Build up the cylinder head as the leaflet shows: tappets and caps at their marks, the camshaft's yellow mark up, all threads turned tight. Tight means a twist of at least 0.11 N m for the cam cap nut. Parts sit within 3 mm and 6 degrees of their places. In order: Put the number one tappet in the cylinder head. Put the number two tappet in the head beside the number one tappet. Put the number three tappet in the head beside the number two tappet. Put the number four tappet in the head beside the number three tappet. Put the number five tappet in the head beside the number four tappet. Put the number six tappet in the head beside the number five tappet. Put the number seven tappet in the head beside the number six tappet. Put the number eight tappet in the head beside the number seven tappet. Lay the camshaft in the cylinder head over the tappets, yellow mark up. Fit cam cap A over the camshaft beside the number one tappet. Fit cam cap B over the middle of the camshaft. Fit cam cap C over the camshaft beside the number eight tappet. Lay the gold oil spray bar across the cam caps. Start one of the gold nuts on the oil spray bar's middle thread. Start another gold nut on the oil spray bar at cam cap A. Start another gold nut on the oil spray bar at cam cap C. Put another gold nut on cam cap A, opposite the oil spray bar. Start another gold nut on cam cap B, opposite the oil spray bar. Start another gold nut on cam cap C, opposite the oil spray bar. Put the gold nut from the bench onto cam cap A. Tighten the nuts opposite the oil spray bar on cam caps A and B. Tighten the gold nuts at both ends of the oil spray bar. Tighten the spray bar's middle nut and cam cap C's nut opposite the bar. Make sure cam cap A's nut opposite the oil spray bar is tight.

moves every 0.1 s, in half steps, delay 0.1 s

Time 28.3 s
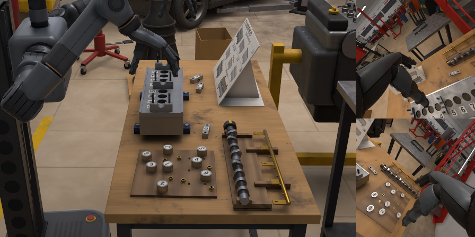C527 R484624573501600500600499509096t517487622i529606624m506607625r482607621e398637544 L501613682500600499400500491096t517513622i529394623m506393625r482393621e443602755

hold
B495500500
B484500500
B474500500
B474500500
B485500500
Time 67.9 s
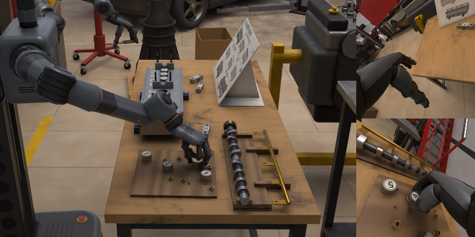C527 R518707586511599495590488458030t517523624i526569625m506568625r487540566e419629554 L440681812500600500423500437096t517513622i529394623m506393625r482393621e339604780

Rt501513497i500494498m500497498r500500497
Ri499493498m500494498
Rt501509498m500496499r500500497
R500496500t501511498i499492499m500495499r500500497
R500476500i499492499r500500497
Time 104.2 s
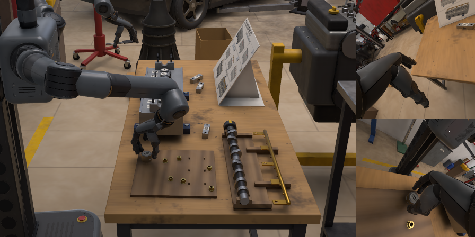C527 R477707597501600500418501557045t517516624i526577625m506577625r487540566e424627556 L440681812500600500423500437096t517513622i529394623m506393625r482393621e339604780

hold
hold
R500500500t500502500i500497500m500497500
R500502500t500508500i499491500m500491500
R500504500t500511500i499487500m500488500
Rt500512500i499492500m500492500
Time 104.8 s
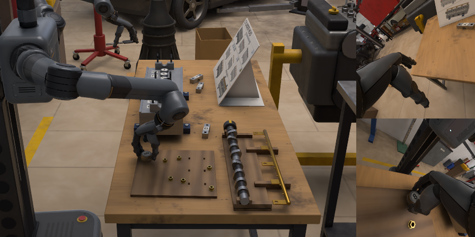C527 R477708597501600500418501557031t517522624i526570625m506569625r487540566e424627557 L440681812500600500423500437096t517513622i529394623m506393625r482393621e339604780

Rt500500499i500499500m500494500
R500502500t501505499i500495499m500498499
Rt502512497i499492498m500495498r500500497
Rm500497498
R500496500r500500497
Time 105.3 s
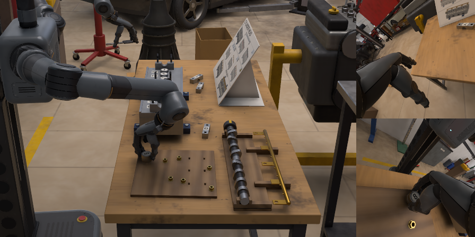C527 R477708597501600500418501557028t517523624i525568625m506566625r487540564e424627557 L440681812500600500423500437096t517513622i529394623m506393625r482393621e339604780

R500476500m500497498r500500497
R500452502r500500497
R503430516500496500500r500500497
R506416529500490500500t501513497i499492498m500496499r500500497e506472509
R511404543498486500500t501514497m500495499
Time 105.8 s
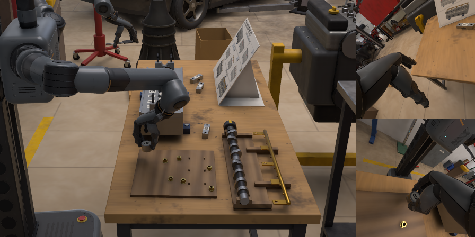C527 R477694600501600500416501554028t517523624i525568625m506567624r487540560e423623557 L440680812500600500423500437096t517513622i529394623m506393625r482393621e339604780

R513398554498482500500t501516496i499491497r500501498
R514398560500480502500t502516496i499490497m500494498
R515398564500478502500r500501499
R516402568500478500500r500501499e542474544
R519406572500478500500e546470554
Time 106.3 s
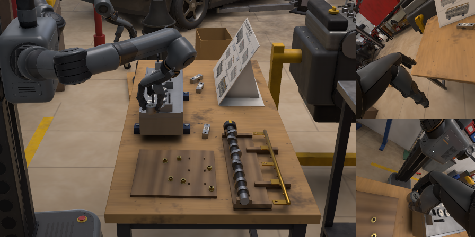C527 R481666617501600500407501537027t516524623i525568625m506567624r487542557e432617565 L440681812500600500423500437096t517513622i529394623m506393625r482393621e339604780

R520412580500476500500e550474563
R522428587500476500500e552480573
R523472593502476500500e553494577
R523520591502478500500e550510575
R516564566500480500500e538526554
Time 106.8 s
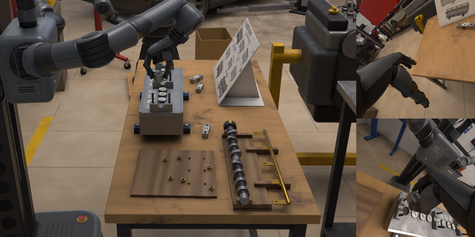C527 R487654641500600500401500515027t516524623i525568625m506567624r487542557e446613585 L440681812500600500423500436096t517513622i529394623m506393625r482393621e339604780

R508590537500482500500e524536530
R503592516502486500500e515536511
R501580504502490498500e509530502
R500562500500492498500
R498546500500494500500
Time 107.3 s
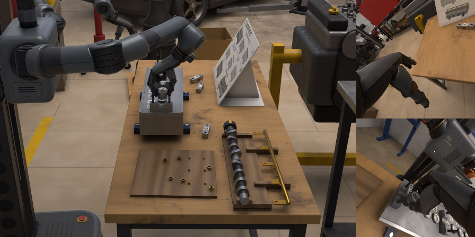C527 R489676646501600500400501503027t516524623i525568625m506567624r487542557e451622590 L440681812500600500423500437096t517513622i529394623m506393625r482393621e339604780

R500524502
R500508500
hold
hold
R498502500
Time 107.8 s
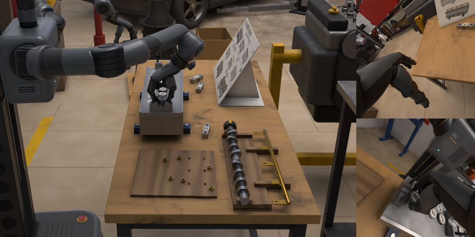C527 R489679646501600500400501502027t516524623i525568625m506567624r487542557e451624590 L440681812500600500423500437096t517513622i529394623m506393625r482393621e339604780

R498508502
R498514500
R500516500
R500514500
R500514500
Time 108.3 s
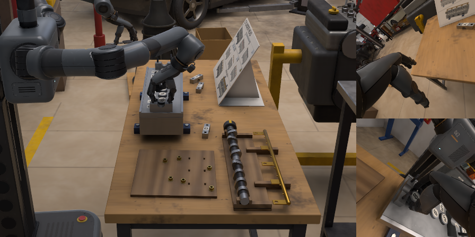C527 R489682646501600500400501502027t516524623i526569625m506567624r487542557e451625590 L440681812500600500423500437096t517513622i529394623m506393625r482393621e339604780

hold
hold
R502508498500500502500
hold
hold
R502498498
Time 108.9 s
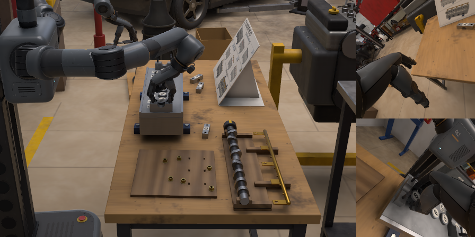C527 R489683646501600501400501502027t516525623i526569625m506567624r487542557e451626590 L440681812500600500423500437096t517513622i529394623m506393625r482393621e339604780

R502490498
R500482498
R500478500
R498484500t503515497r500501499
hold
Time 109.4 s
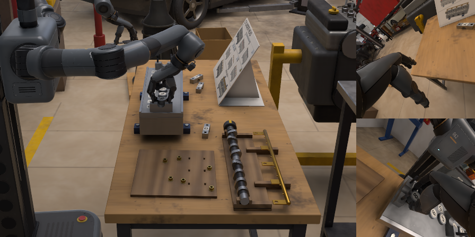C527 R489679646500600501400500502027t516524623i526569625m506567624r487542557e451624589 L440681812500600500423500437096t517513622i529394623m506393625r482393621e339604780

hold
hold
hold
R500474500e496482501
R498446502
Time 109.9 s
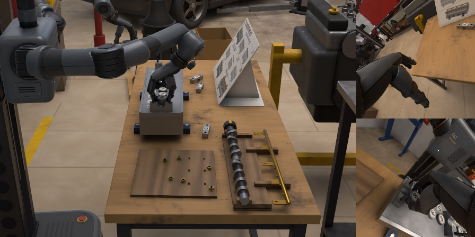C527 R489679646500600500400500502027t517524624i526569625m506566624r486543556e451623590 L440681812500600500423500437096t517513622i529394623m506393625r482393621e339604780

R497422505
R492416512
R477434535e499470516
R463472557e502480522
R460526563e508502521
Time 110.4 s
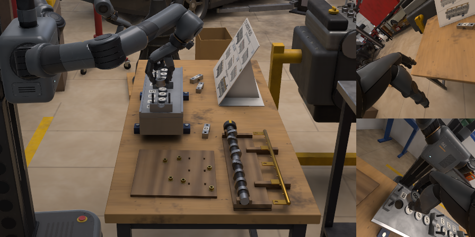C527 R485660652500600501400500502027t517524624i526569625m506566624r486543556e450616593 L440681812500600500423500437096t517513622i529394623m506393625r482393621e339604780

R465568556e511522516
R474580540e513530514
R481574526e510532508
R489558515e507524507
R495544505
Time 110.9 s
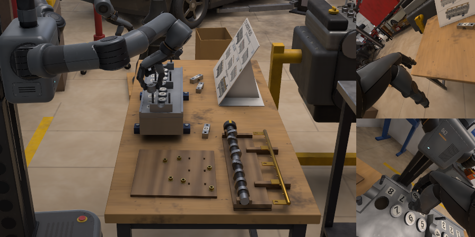C527 R478678664500600500400500502027t517524624i526569625m506566624r486543556e453622596 L440681812500600500423500437096t517513622i529394623m506393625r482393621e339604780

R498524500
hold
hold
Rt501512498i499492499m500496499
Rt500504499i500497499m500499499
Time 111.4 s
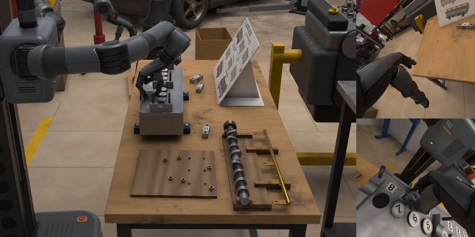C527 R477682664500600501400500502027t517524624i525569625m506566624r486543556e454624596 L440681812500600500423500437096t517513622i529394623m506393625r482393621e339604780

Rt500499500i500501500m500501500
Rt500499500m500501500
Rt500499500i500502500m500502500
Rt500498500i500503500m500503500
Rt500495500i501506500m500507500r500499502
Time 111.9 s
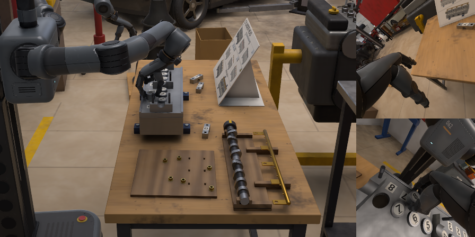C527 R477682664500600501400500502032t517521624i526571625m506568624r486543556e454624596 L440681812500600500423500437096t517513622i529394623m506393625r482393621e339604780

Rt500494500i501506500m500508500r500499505
Rt500496500r500499505
Rr500499505
Rr500499505
Rr500499505
